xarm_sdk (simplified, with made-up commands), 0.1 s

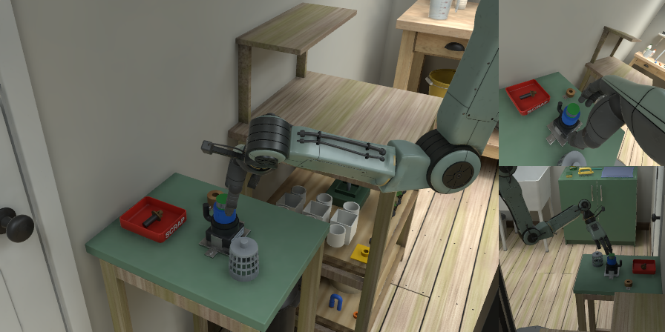R 555 28 154, 27 1 -96, 13 -99 3, 73, tips 18 11 149, 31 102 150, 8 105 150, -13 49 77. Camera 328 860 772, 19 -82 -53, -97 -23 1
arm.set_servo_cartesian([554.8, 27.7, 153.9, 178.5, -15.8, 8.1])
arm.set_gripper_position(541)
arm.move_thumb(18.1, 11.0, 148.8)
arm.move_index(30.9, 102.3, 150.0)
arm.move_middle(8.0, 104.5, 150.1)
arm.move_ring(-13.2, 49.1, 77.5)

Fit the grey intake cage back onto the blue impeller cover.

arm.set_servo_cartesian([535.4, 49.2, 149.3, 178.6, -24.0, 5.5])
arm.set_gripper_position(656)
arm.move_thumb(19.7, 3.4, 148.6)
arm.move_index(30.9, 110.7, 150.0)
arm.move_middle(8.1, 112.5, 150.1)
arm.move_ring(-13.3, 48.8, 78.8)
